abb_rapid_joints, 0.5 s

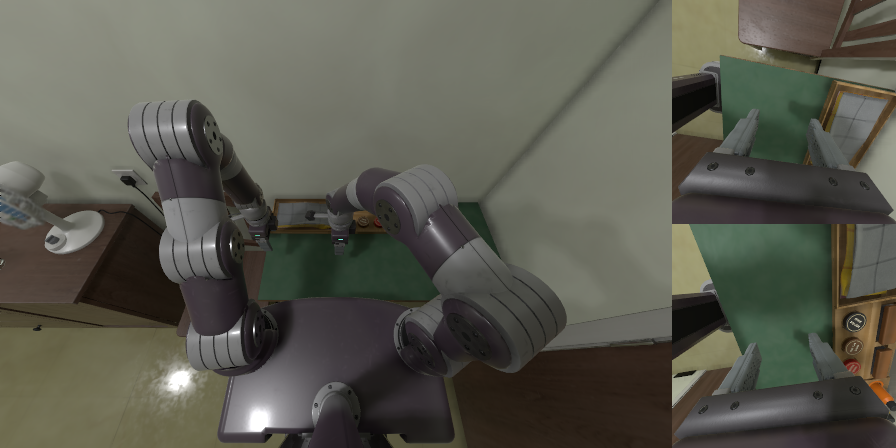R joints -30 1 67 76 1 35 120, 366 -10 172, 1 1 -100, 100 0 1, 67. L joints 7 40 -7 132 0 15 -97, 380 227 168, 0 0 -100, 100 0 0, 67. Torso joints 787. Base. Head 0 58. Camera 12 1 848, 53 0 -85, 0 -100 0
T_ROB_R: MoveAbsJ [-30.3,1.2,67.0,76.0,0.5,35.1,120.0], vmax, fine, tool0;
T_ROB_R: g_MoveTo 67.4;
T_ROB_L: MoveAbsJ [6.7,40.2,-7.3,132.2,0.0,14.9,-96.7], vmax, fine, tool0;
T_ROB_L: g_MoveTo 67.1;
Set_torso [786.6];
Set_base [0.0,0.0,0.0];
Set_head [0.1,57.9];

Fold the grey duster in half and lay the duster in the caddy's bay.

T_ROB_R: MoveAbsJ [-27.7,-10.7,64.1,95.0,0.1,31.7,117.8], vmax, fine, tool0;
T_ROB_R: g_MoveTo 80.4;
T_ROB_L: MoveAbsJ [8.4,30.2,-5.4,142.0,0.0,13.5,-98.4], vmax, fine, tool0;
T_ROB_L: g_MoveTo 80.1;
Set_torso [790.0];
Set_base [0.1,-0.2,0.0];
